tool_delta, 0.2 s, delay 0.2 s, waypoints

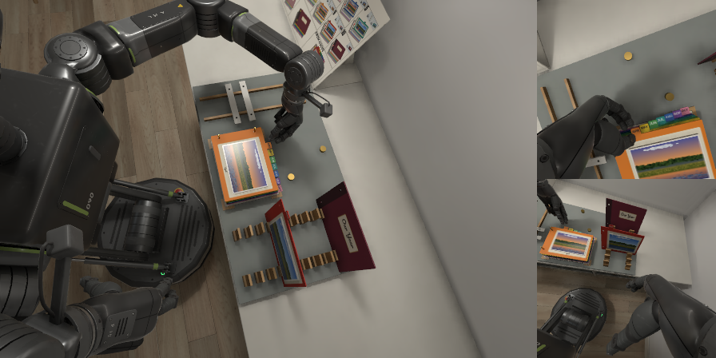R -177 489 -20, -41 88 25, 89 44 -9, 96, tips 15 -12 123, 23 106 124, 6 106 125, -10 40 66, -22 39 60. L 86 715 371, -58 67 -47, -58 -74 -34, 12, tips 15 -33 124, 24 -61 125, 7 -61 125, -10 -40 66, -21 -39 60. Base. Camera 1592, 9 94 32, 100 -9 0

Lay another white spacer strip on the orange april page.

R500500500500500500500t500500500m500500500r500500501l501500500 L492503494510492515499t500500500i500500500m500500500r500500498l500500500 B500500500
